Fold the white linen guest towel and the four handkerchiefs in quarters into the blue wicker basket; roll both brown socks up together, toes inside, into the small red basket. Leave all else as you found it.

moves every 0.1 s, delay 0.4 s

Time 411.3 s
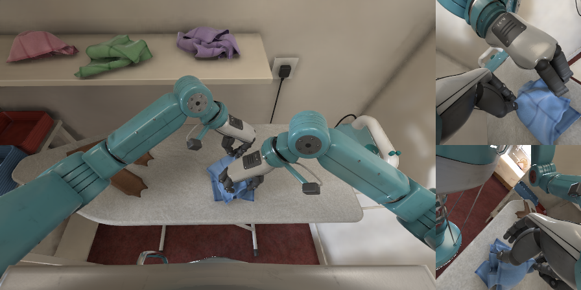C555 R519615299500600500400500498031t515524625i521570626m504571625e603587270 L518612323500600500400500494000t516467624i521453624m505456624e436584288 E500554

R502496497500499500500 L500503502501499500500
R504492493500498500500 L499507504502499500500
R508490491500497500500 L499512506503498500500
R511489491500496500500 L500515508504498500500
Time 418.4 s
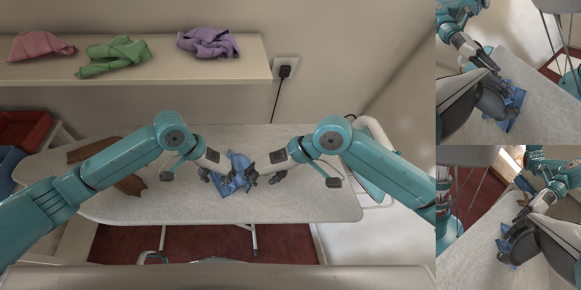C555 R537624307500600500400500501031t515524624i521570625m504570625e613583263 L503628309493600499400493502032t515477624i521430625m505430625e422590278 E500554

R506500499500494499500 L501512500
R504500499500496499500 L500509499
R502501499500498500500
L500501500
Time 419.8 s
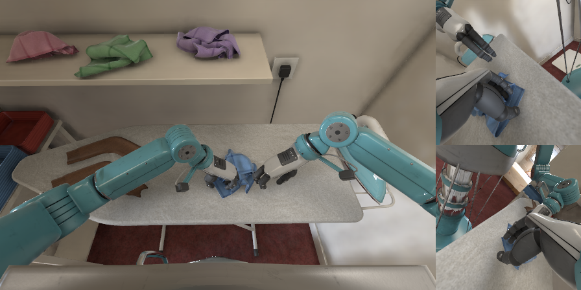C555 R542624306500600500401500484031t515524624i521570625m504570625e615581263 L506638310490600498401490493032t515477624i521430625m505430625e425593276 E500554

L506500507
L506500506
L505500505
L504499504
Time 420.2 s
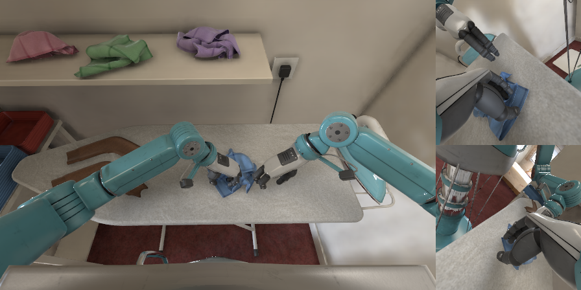C555 R542624306500600500401500484031t515524624i521570625m504570625e615581263 L508638313490599499401490492032t515477624i521430625m504430625e428593277 E500554

L503500503
hold
hold
hold
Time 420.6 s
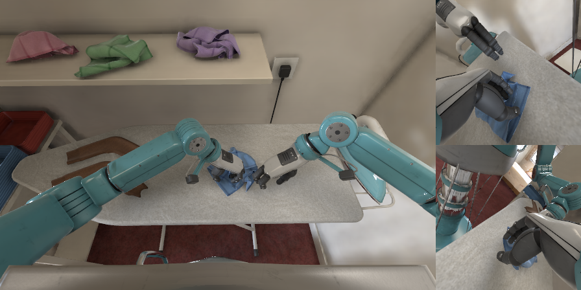C555 R542624306500600500401500484031t515524624i521570625m504570625e615581263 L510638315490599499401489492032t515477624i521430625m504430625e431592279 E500554

L499496500
L499492500
L498488499
L497486498500501499500
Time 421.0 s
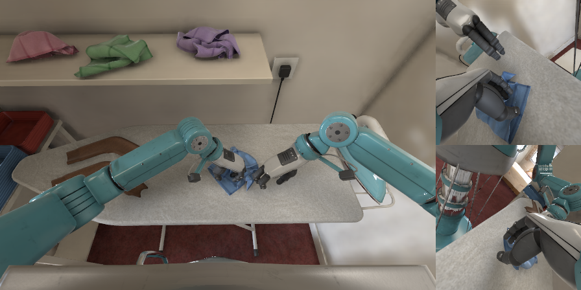C555 R542624306500600500401500484031t515524624i521570625m504570625e615581263 L511637316490599499401490492032t515477624i521430625m504430625e432592279 E500554

L497487497500504498500
L496490496500508498500
L495493493500511498500
L493495491499513497500
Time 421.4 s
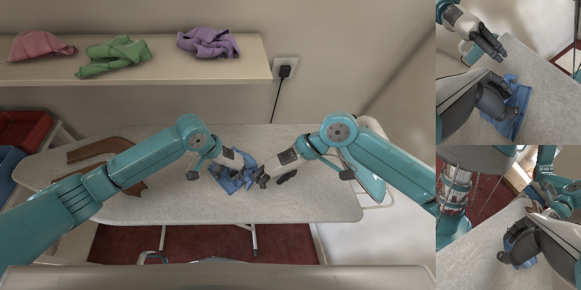C555 R542624306500600500401500484031t515524624i521570625m504570625e615581263 L511634316490599499401490492032t515477624i521430625m504430625e431591280 E500554

L492495489499513496500
L492496488499513496500
L493498487499512497500
L493499488500511498500
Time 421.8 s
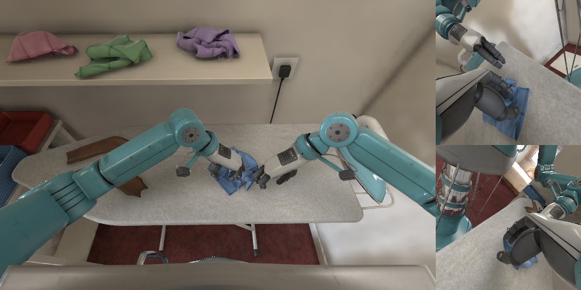C555 R542624306500600500401500484031t515524624i521570625m504570625e615581263 L509630313493600501400493505032t515477624i521430625m504430625e429590281 E500554

L494499490500508498500
L496500493499505499500
L498500497499503500500
hold
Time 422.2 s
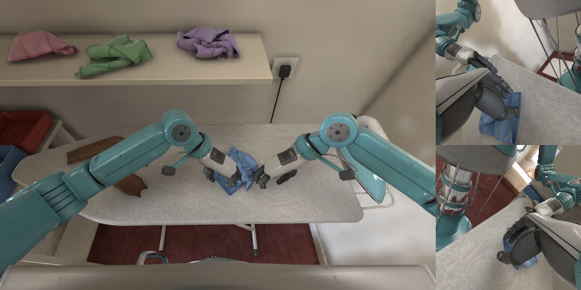C555 R542624306500600500401500484031t515524624i521570625m504570625e615581263 L506628308499600500403499523032t515477624i521430625m504430625e425589280 E500554

L500500500500500500500
hold
hold
Lt500503501i499495501m501504498
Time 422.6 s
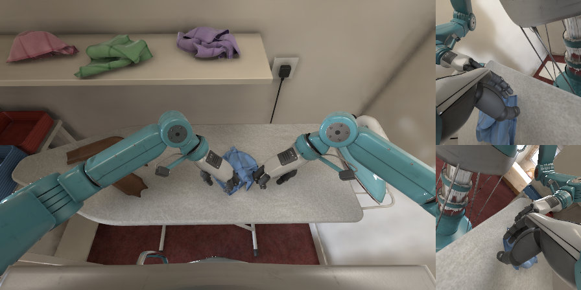C555 R542624306500600500401500484031t515524624i521570625m504570625e615581263 L504628306500600500405500531032t515477624i521430625m504430625e423589279 E500554

Lt500514502i498483502m501517486
Lt501524501i496472500m501523470
Lt501528499i495472498m501520460
Lt500523497i496481496m501511466
Lt500514497i498491497m501504482
Lm501502493
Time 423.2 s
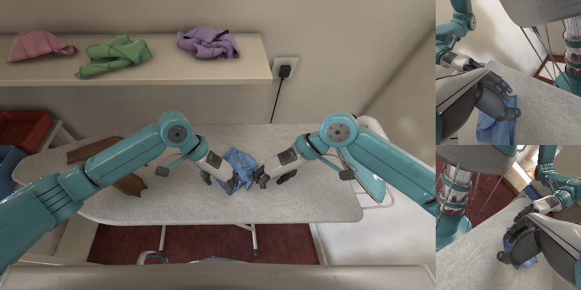C555 R542624306500600500401500484031t515524624i521570625m504570625e615581263 L504628306500600500405500530039t515484626i520419627m505441617e423589279 E500554

Li500498500m501500495
Lm500499496
hold
hold
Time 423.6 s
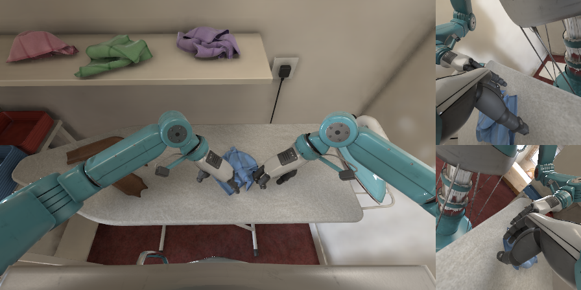C555 R542624306500600500401500484031t515524624i521570625m504570625e615581263 L504628306500600500405500530068t515509624i515396624m506457579e423589279 E500554

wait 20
L501501500t500491502i500503501
L502501501t500486502i500508502
L502501501500501500500t500483501i500511501
L503501502t500488500i500514501
L504502502500501500500t500490500i500512500
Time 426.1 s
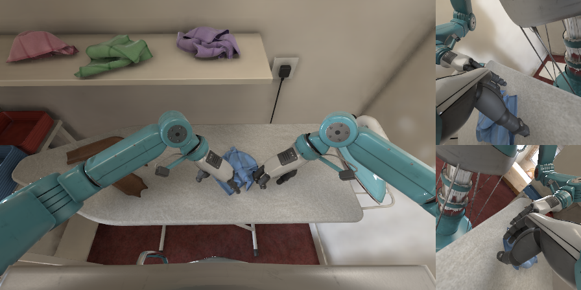C555 R542624306500600500401500484031t515524624i521570625m504570625e615581263 L504628306500600500405500530072t515512623i515394624m506456574e423589279 E500554

L505502503500502500500t500488500i500512500
L505502503t500485500i500511500
L504502503500501500500t500487500i500512500
L504502503500501500500t500490500i500512500
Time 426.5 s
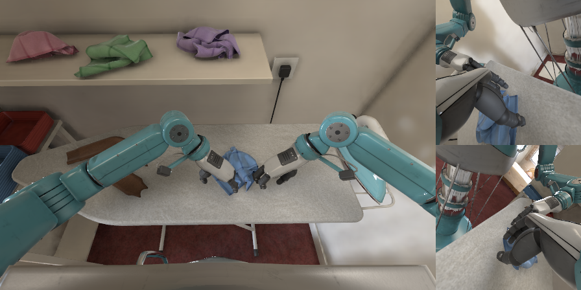C555 R542624306500600500401500484031t515524624i521570625m504570625e615581263 L505628306500600500405500531049t515495624i515406625m506456574e424589280 E500554

L505502503500502500500t500497500
L505502502t500495499i500508499m500500499
L504502502500501500500t500501500i500502500m501500500
L504502502t500496499i500505499m500500499
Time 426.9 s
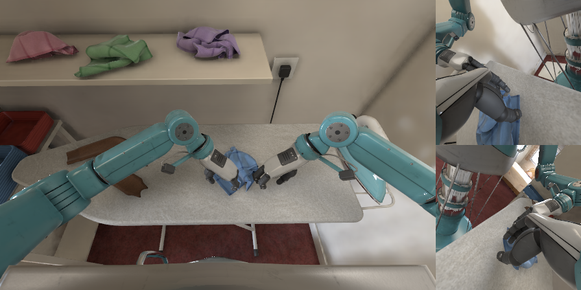C555 R542624306500600500401500484031t515524624i521570625m504570625e615581263 L507629307500600500406500533027t515481625i515421626m506456574e426589281 E500554

L503502502500501500500t501486496i502515496m500500498
L503501502t500498500i500502500m499500500
L502501502500501500500t501491498i501508498m500500499
Lt499507502i498492502m500500502
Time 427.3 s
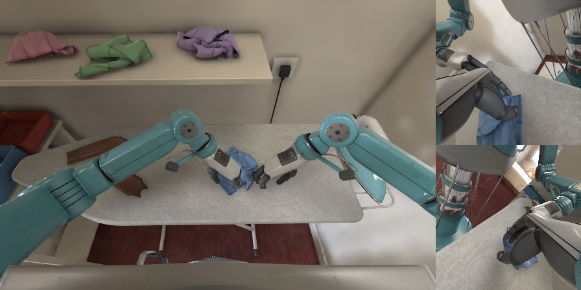C555 R542624306500600500401500484031t515524624i521570625m504570625e615581263 L509630309500600500406500535017t515475624i516431625m506457574e429589282 E500554

L500500500
hold
hold
L500502500
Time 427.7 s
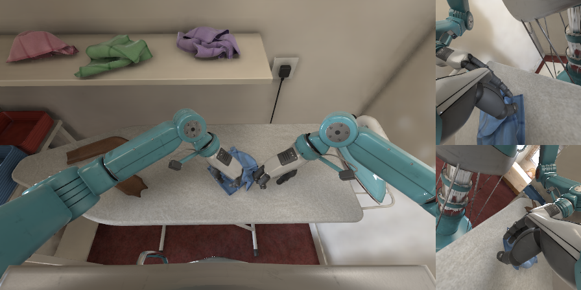C555 R542624306500600500401500484031t515524624i521570625m504570625e615581263 L510631309500600500407500537007t516469623i516437624m506457573e430589283 E500554

L500503500t500501500
L501505500
L501507500
L501509500
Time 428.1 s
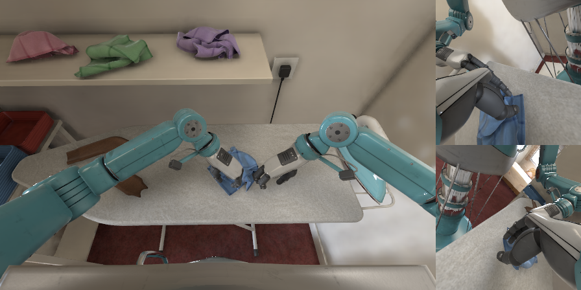C555 R542624306500600500401500484031t515524624i521570625m504570625e615581263 L510631309500600500407500537015t515474624i515432625m506457575e430589283 E500554

L501510500
L501510500
L501508499
L500506500
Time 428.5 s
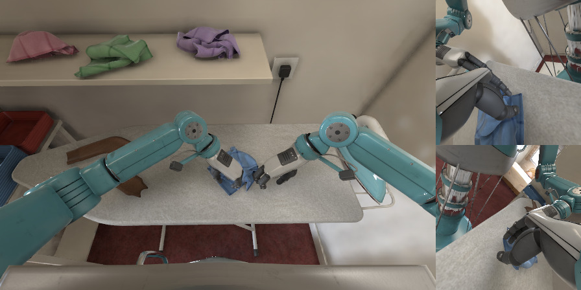C555 R542624306500600500401500484031t515524624i521570625m504570625e615581263 L511633309500600500407500537015t515474624i515432625m506457575e431589282 E500554

L500504500
L500502500
hold
hold
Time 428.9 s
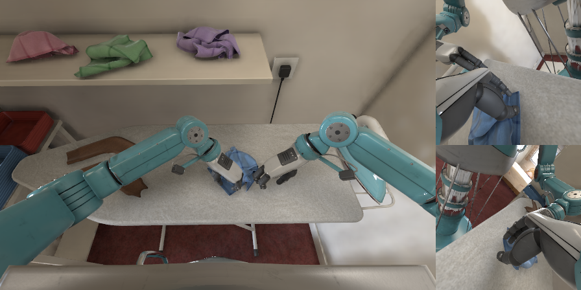C555 R542624306500600500401500484031t515524624i521570625m504570625e615581263 L511637309500600500407500537015t515475624i515432625m506457575e432590281 E500554

L500501500
L500502500
L500503500
L500503500
L500504500
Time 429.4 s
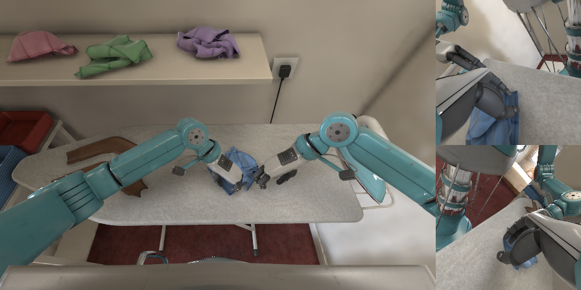C555 R542624306500600500401500484031t515524624i521570625m504570625e615581263 L511638309500600500407500537015t515475624i515432625m506457575e432591281 E500554

hold
L499504500500500500500
Li500499501
hold
hold
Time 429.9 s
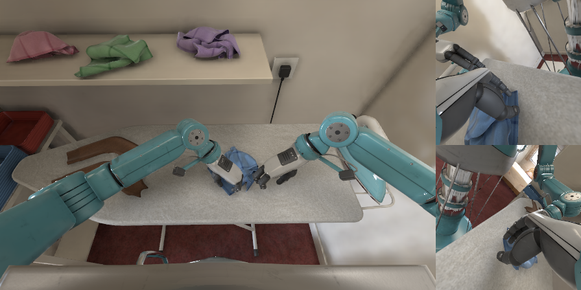C555 R542624306500600500401500484031t515524624i521570625m504570625e615581264 L511639309500600500407500537016t515475624i515432625m506457575e432591281 E500554

Li500498500
L499504500t500495500i500505500
L499503500
hold
Lt500495500i500507500
Lt500496500i501507499
L498504501t500496500i500502499
Lt500496500
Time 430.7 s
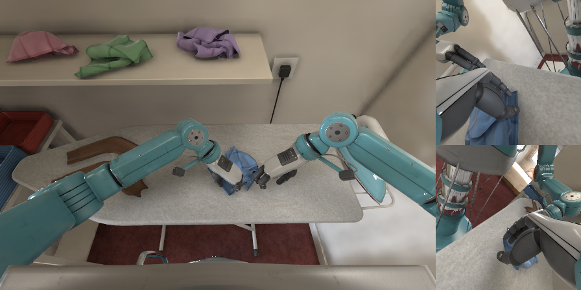C555 R542624306500600500401500484031t515524624i521570625m504570625e615581264 L511639309501600500407501537013t515473624i515434626m506457575e432591281 E500554

Lt500496500
Lt500496500
L499503500t500495500
Lt500495500
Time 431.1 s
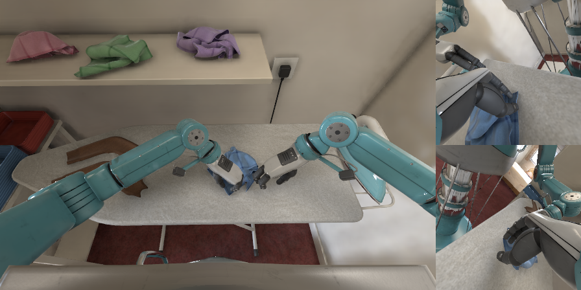C555 R542624306500600500401500484031t515524624i521570625m504570625e615581264 L512639309501600500407501537006t515468624i515437626m506457575e432591281 E500554

Lt500494500
Lt500493498i501506499m500500499
Lt501481493i503517495m500500497
L501503499t503470486i505527488
Lt503472486i504525488m500500497
Lt503474487i504524488m500500497
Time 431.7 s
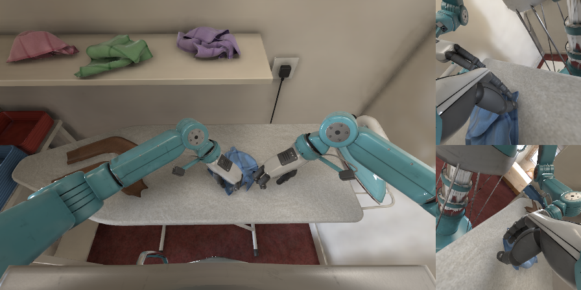C555 R542624306500600500401500484031t515524624i521570625m504570625e615581263 L511639310500600500407500537003t516464625i515437625m506456575e432591281 E500554

L500502500m500500497
L500503500m500500497
Li504524488m500500497
Lm500500497
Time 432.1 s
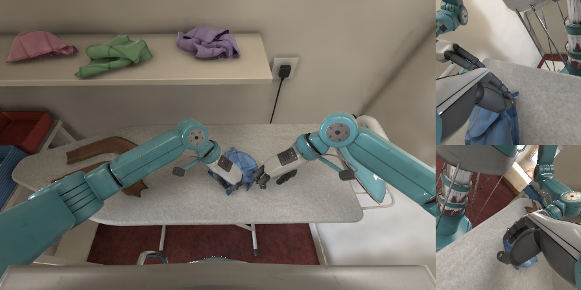C555 R542624306500600500401500484031t515524624i521570625m504570625e615581263 L511639310500600500407500537000t516457623i517444624m506456572e432591281 E500554

Lt503474487m500500497
Lm500500497
Lm500500497
Lm500499498
Lm500499498
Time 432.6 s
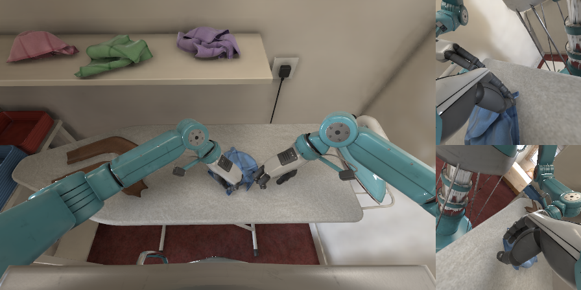C555 R542624306500600500401500484031t515524624i521570625m504570625e615581264 L511639310500600500407500537000t515457623i516444624m506456567e432591281 E500554

hold
hold
hold
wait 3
L498497499
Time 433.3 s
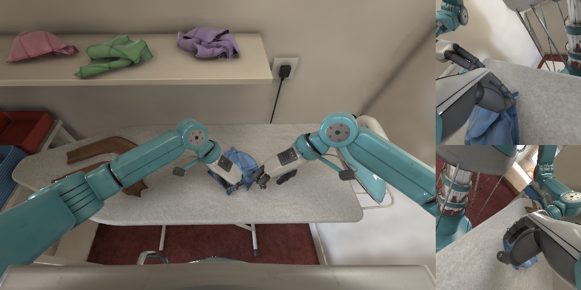C555 R542624306500600500401500484031t515524624i521570625m504570625e615581263 L511639310500600500407500537000t515457623i516444624m506455563e432591281 E500554

L495493497
L492489496
L489486495
L485488494
L486494495t501502503i499498502m500501512
L492498498t502503503i500499502
